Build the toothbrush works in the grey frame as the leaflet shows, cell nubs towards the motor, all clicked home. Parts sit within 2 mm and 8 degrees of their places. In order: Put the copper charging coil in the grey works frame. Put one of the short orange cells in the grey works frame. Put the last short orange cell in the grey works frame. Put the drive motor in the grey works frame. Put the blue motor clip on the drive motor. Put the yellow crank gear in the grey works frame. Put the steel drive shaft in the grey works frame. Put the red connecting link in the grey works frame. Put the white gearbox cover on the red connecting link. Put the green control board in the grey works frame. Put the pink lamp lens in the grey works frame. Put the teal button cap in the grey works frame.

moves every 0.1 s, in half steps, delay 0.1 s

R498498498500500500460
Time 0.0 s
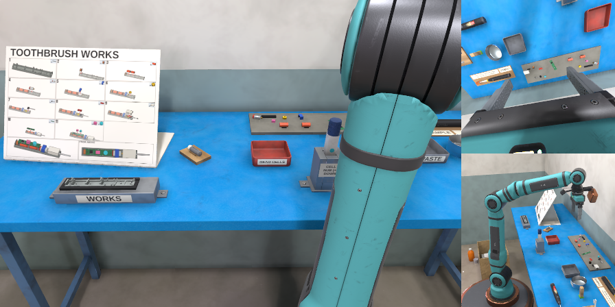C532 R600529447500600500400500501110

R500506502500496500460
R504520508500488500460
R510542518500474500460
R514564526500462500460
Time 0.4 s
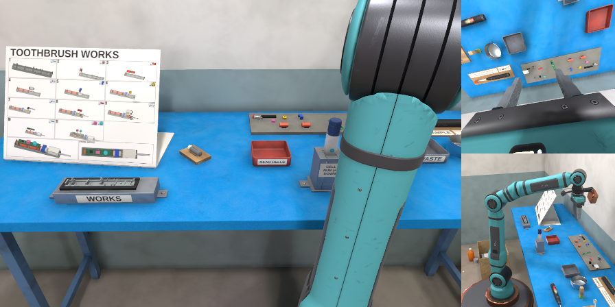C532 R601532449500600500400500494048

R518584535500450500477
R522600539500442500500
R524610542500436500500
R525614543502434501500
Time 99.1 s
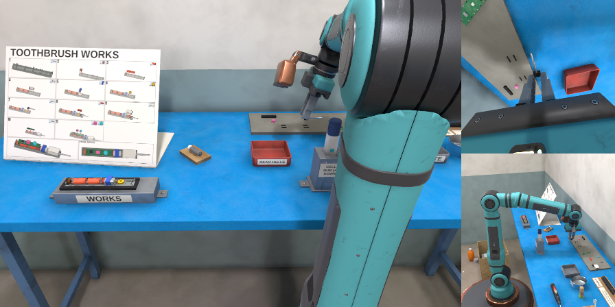C532 R546594454473596501497500400013

R361496414500498502500
R361496414
R359498415
R359498415
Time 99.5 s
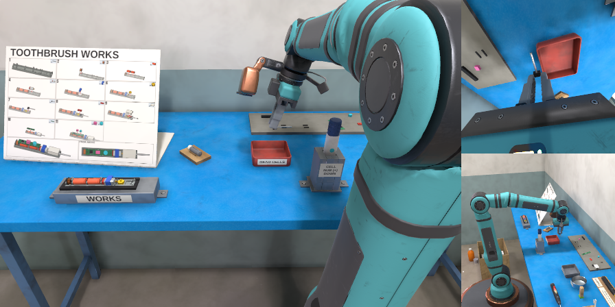C532 R521594439473596501498500400013

R359498415500498502500
R361496415
R359496414
R359496416
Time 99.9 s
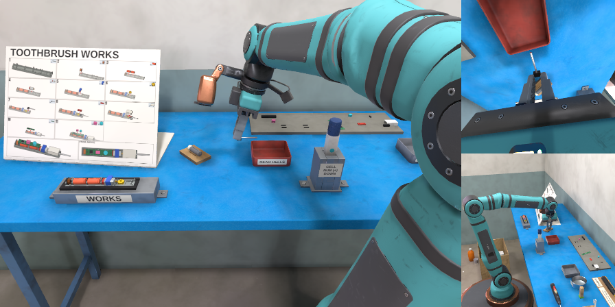C532 R496595424474596501499500400013

R360498416
R360498416
R360498414
R362498414500498502500
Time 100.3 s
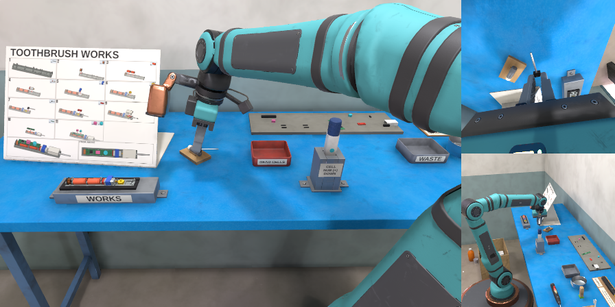C532 R472594409474596501499501400013

R367498419
R379498426
R396498439498498504500
R415500449
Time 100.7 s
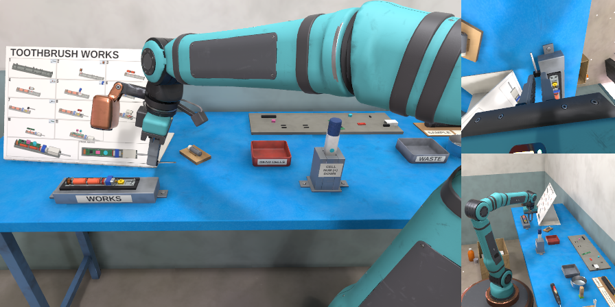C532 R449595396474596501500501400013

R443510466
R468518480
R487520490
R496514498500500500500
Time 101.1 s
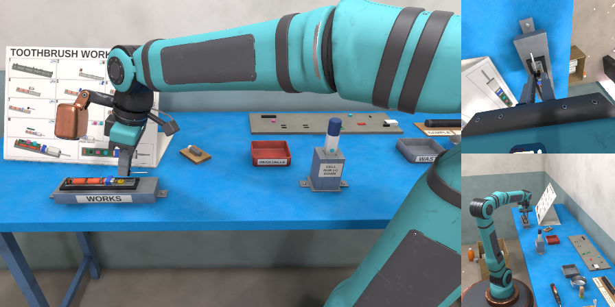C532 R440597390472596500500500400013

hold
R500500500
R500498498
hold
hold
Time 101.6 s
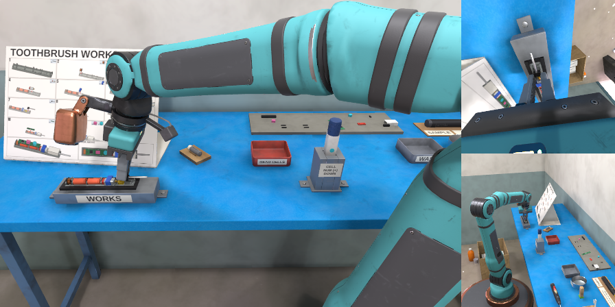C532 R439598390473596500500500400013

hold
hold
R502498498
R504498498
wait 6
R500500500
R500504500500498500500
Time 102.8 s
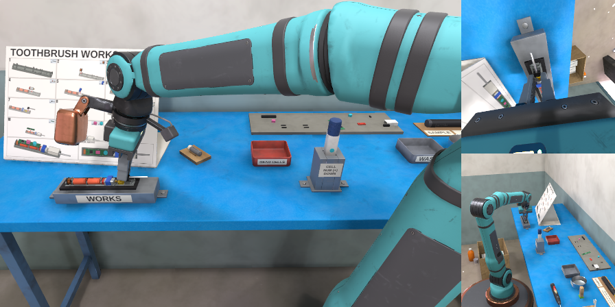C532 R439599390473596500500500400013

R502508500
R502510498
R502508498
R502506498
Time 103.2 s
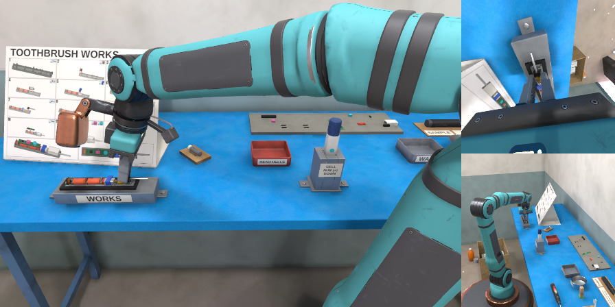C532 R439600390473596500501500400013

R502504498
R502504498
R500506498
R500510498
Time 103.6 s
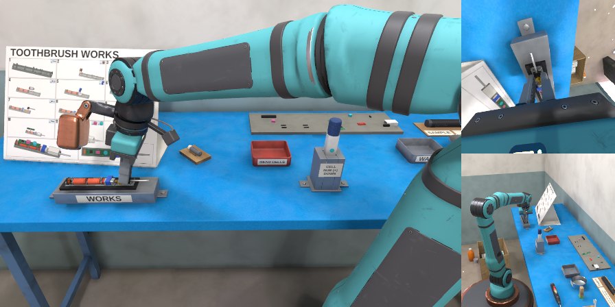C532 R440601390472596500501500400013

R498520498
R496528498
R498526498
R498524498
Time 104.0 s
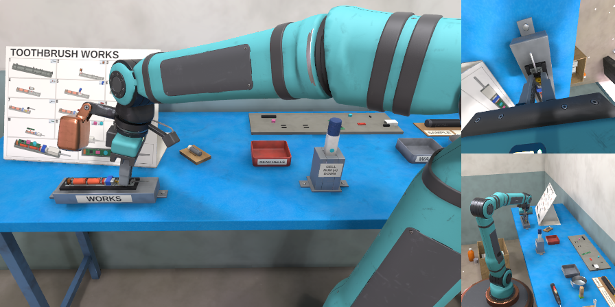C532 R439602390472596500501500400013

R500508498
R502496498
R502492498
hold
hold
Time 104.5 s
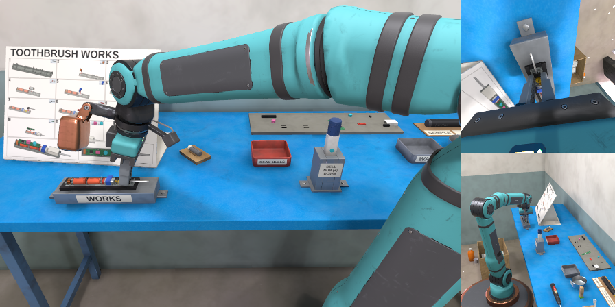C532 R440602390473596499501500400013

hold
R500496498
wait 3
R502504498
R502508498
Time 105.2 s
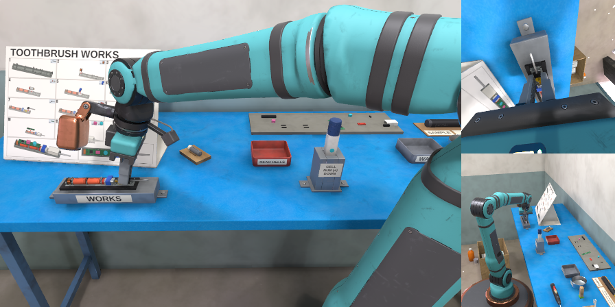C532 R439601390473596500501500400013

R502508498
R500504498
hold
hold
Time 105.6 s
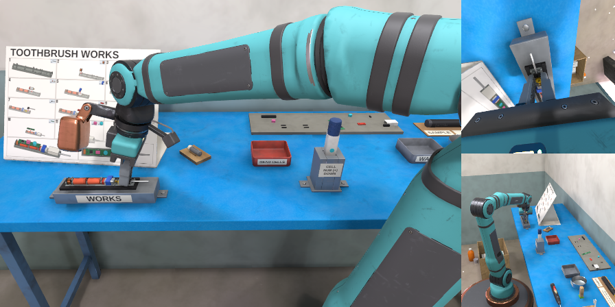C532 R440602390472596500501500400013

hold
R500504498500500500510
R500504498500500500507
hold
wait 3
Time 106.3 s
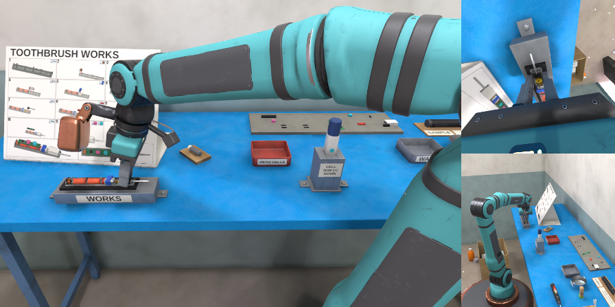C532 R440602390472596500501500400020

R500494498
R500484498
R500474498
R502470498500500498500
R504478499501500490500
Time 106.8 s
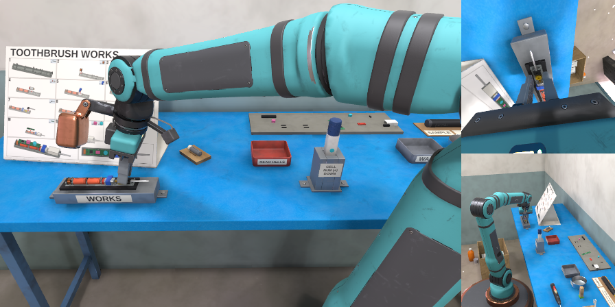C532 R440599390473596500501500400020

R504490499501500480500
R504498498501500472500
R506502499499500470500
R506500497501500470500
